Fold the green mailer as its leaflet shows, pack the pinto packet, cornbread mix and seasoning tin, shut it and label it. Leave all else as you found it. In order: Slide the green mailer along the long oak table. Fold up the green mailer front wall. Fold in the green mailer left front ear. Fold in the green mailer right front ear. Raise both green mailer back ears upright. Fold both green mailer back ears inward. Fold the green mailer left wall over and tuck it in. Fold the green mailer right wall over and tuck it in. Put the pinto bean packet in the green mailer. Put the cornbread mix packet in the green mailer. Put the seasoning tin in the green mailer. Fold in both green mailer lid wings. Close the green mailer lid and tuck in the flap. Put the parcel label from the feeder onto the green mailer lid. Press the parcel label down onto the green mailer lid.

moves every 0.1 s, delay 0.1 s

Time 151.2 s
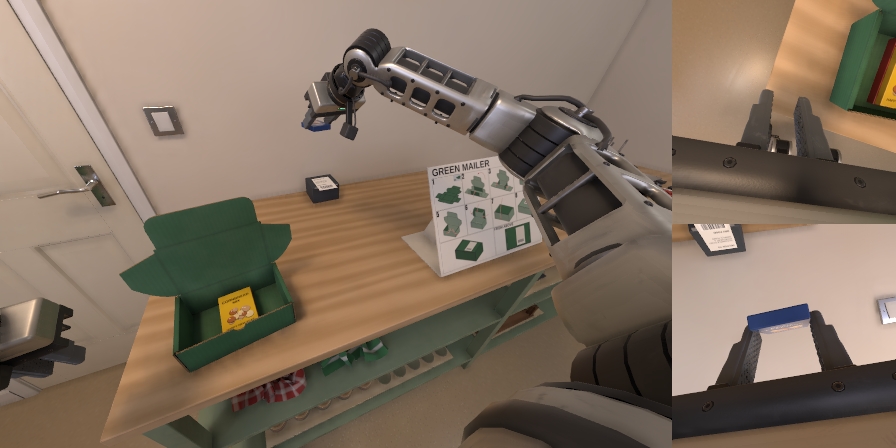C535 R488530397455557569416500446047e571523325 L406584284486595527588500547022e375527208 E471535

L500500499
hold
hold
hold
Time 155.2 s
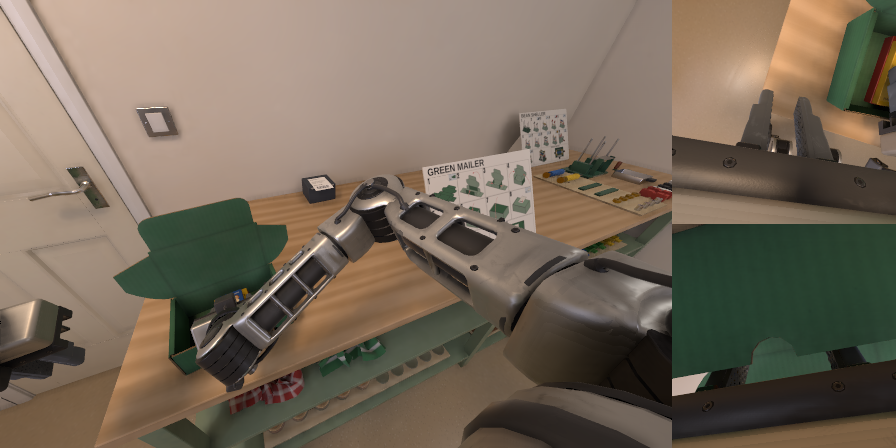C535 R443608324460557571413500451060e518546323 L406584284486595527588500547022e375527208 E471535

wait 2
R501490498 L498498504501495497500
R503478497500499500497 L496497509501489493500
R506468499499496496500 L495496513501482488500
R511463502498492492494 L495495516501476485503
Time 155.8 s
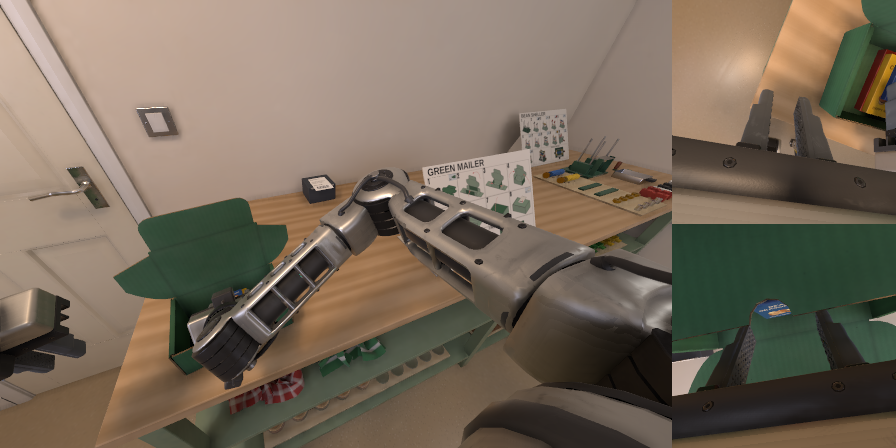C535 R444599323459559570414502449057e521540324 L405583288492596526579490561022e375527209 E471535

R517466507496485486500 L495495516500474484500
R521472512494479481495e542456509 L495495516500473483500
R522473516494476480500e547457505 L495495515499472483500
R521473518494474481495e546463500 L493495514497472483500
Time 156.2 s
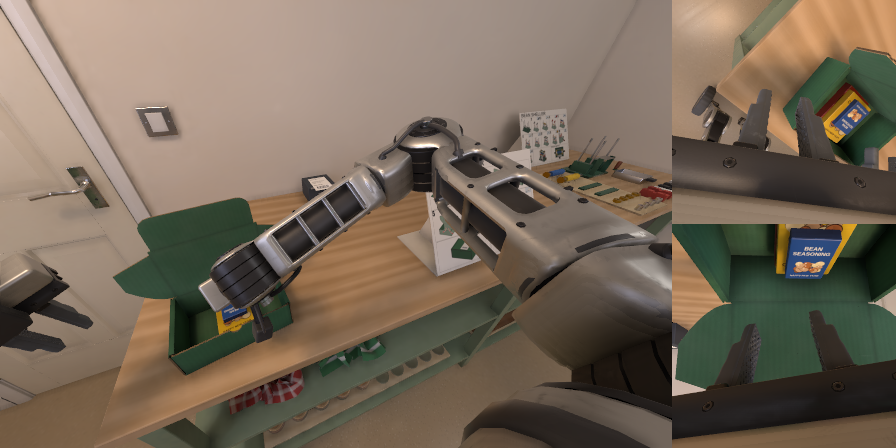C535 R453586328459574553435517426048e538522328 L402580295506597525542475587025e376528213 E471536

R520473520494473483500e542470496 L492495515496473484500
R520474522494474485496e537476494 L491495515496475485500
R519476524494474488500e530484494 L491495516495476485500
R518478524494474489500e523494496 L491495517494476485500
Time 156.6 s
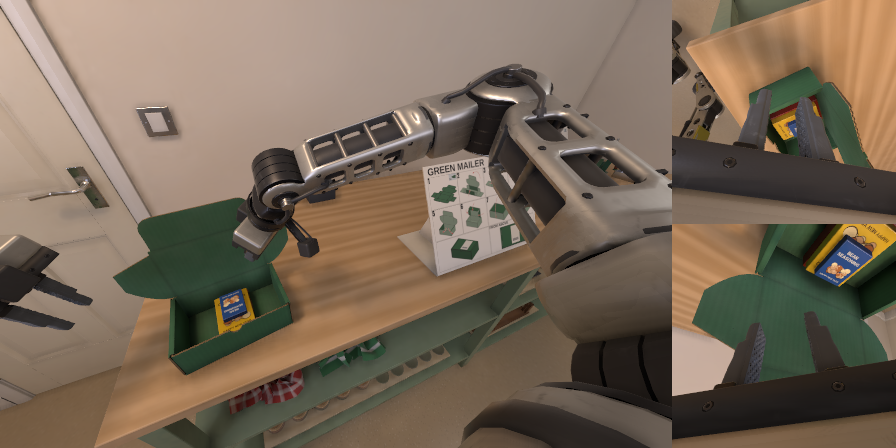C535 R462574338460587529473519406039e554511326 L398578302520595523499476597025e376528217 E471535

R518482526494472490495 L494495521493476486503
R517486528494470491500 L496493525492476486500
R515494527493469493495 L499493525492479487500
R511503523493469495500 L502495521493484490500
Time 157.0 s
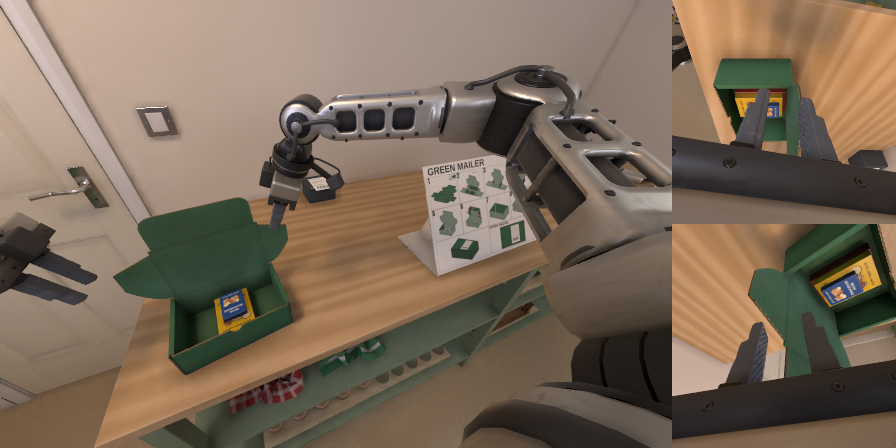C535 R469567350464593503518510402029e558515326 L397575312532592521461492592028e379528228 E471535

R506510518494473497500 L502498514496490494500
R503513513495480499500
R501510507497488499500
R500505502
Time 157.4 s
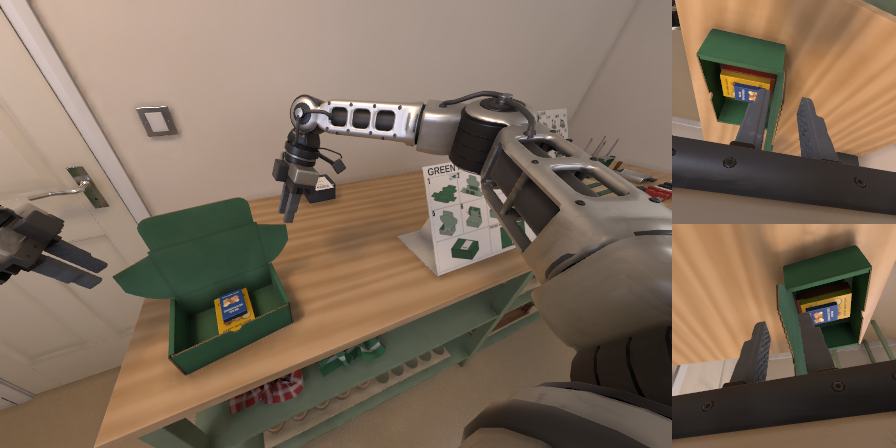C535 R471572356469594485547502412029e551521328 L397574315535591521453498588028e381529232 E471535

R500501500500499500500
hold
hold
R498505499 L503507501499499500500
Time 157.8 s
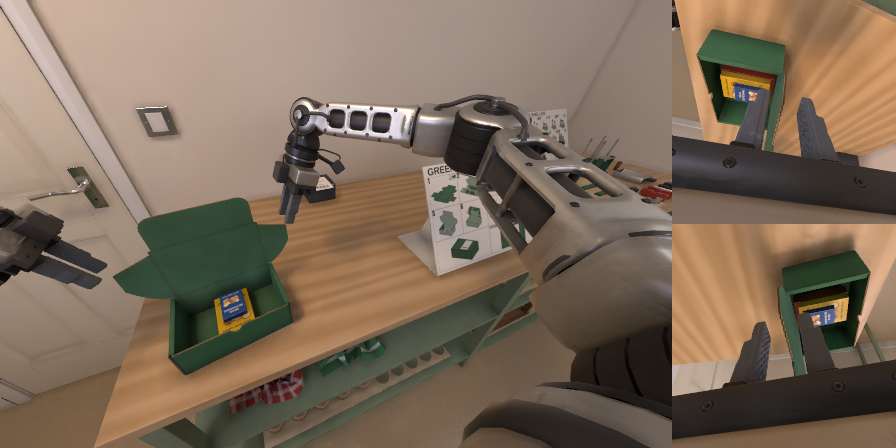C535 R471572356469594485548501412029e551521328 L397574315535591521453498588028e381529231 E471535

R496511498500502499500 L506515503499497500500
R494516498499503499500 L507520504499496499500
R493517497498503499500 L507521504498496499500e502504505
R494515497 L507520503498497499500
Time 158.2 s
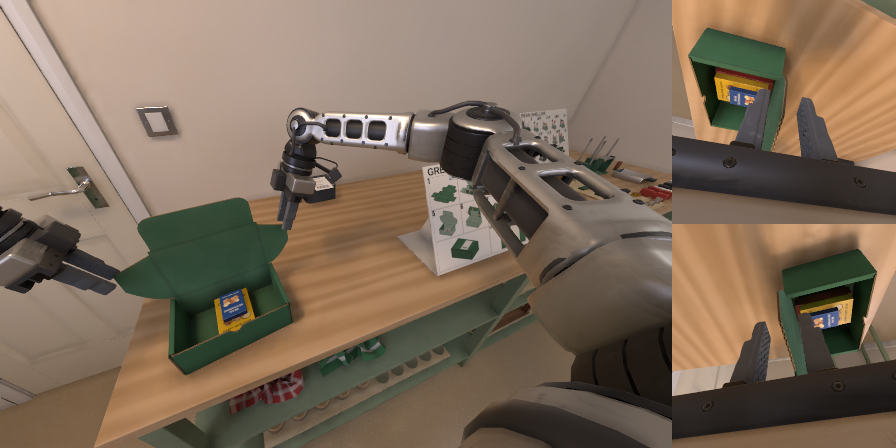C535 R468579354470594484544499410029e549523329 L401583317535591520448501585028e381530233 E471535

R496512498499502499500e496501500 L507516503499497499500
R498507499 L504510501
hold
hold
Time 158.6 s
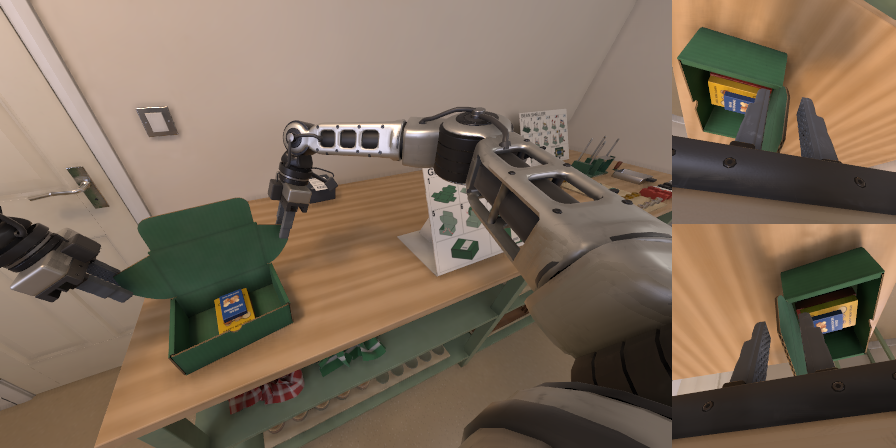C535 R468582354470594484543498410029e547524329 L402587317535591521446502584028e382532234 E471535

R500500500500500500471 L500500500500500500472
hold
hold
hold
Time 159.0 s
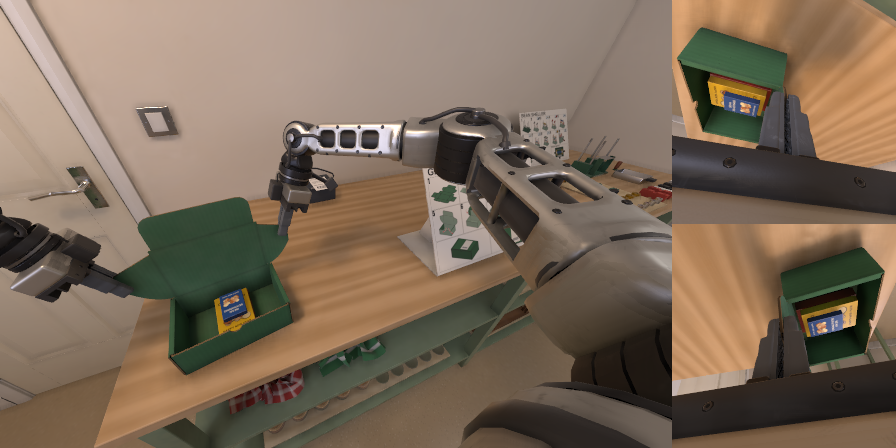C535 R468582354470594484543498410002e547524329 L402587317535591521446501584002e382532234 E471535

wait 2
R501500496501507501500 L503499497501493500500
R502500493502515501500 L506500494501485501500
R503500488502523502500 L509500491502477501500
R503500485503530502500 L512500489502471501500
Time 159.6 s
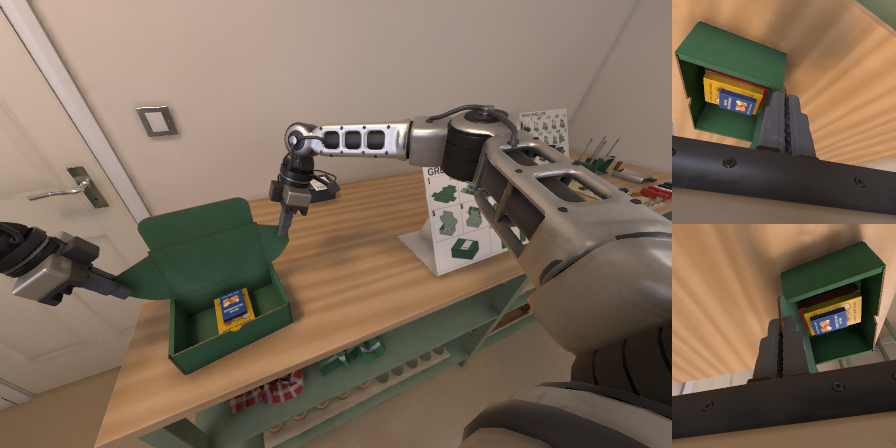C535 R468582352467594491529500404002e554522328 L403587316530591528434499575002e379531227 E471535

R502501483503534503500 L515501489503468501500
R500501483502535503500 L516501490503466500500
R498502483502535504500 L517501492503465499500
R496502483502535504500 L518502495504465499500
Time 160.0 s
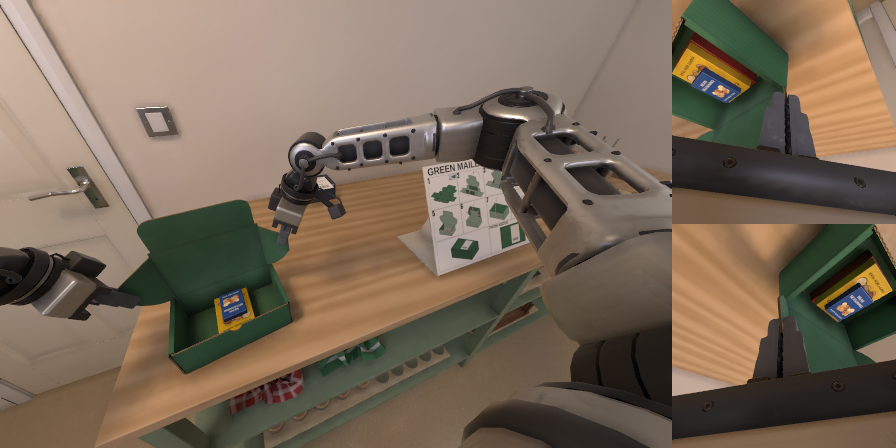C535 R469582344464592515471505404002e559516326 L410588310508589545404495527002e377527221 E471535

R494502484502535504500e484484498 L519502497504466499500
R492503485501535505500e476486498 L518502500504466498500
R490503487501534506500 L518503502504466498500
R490503488502533506500 L517503503506467498500
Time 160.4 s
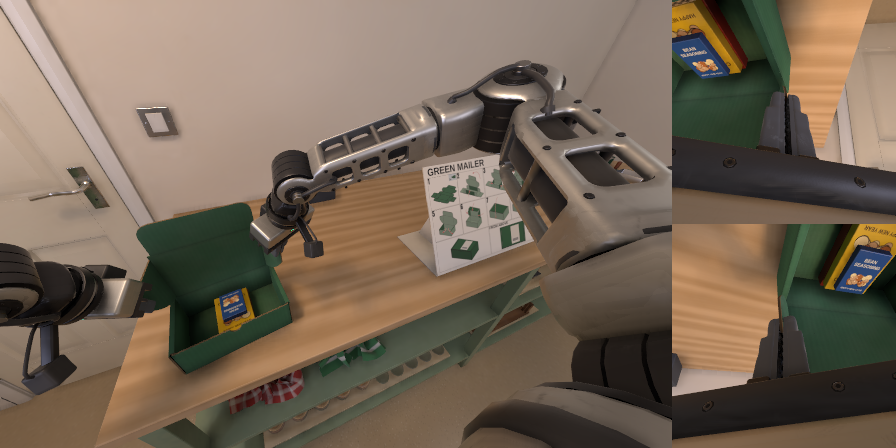C535 R466583337471589535426503433002e550510326 L418589310484586549403497475002e380527230 E471535

R494507488506526509500 L515506502510472500500
R499511487512518511500 L513510499515479503500
R504516487518508512500 L508515495520490508500
R507518489522500512500 L505518493522499512500
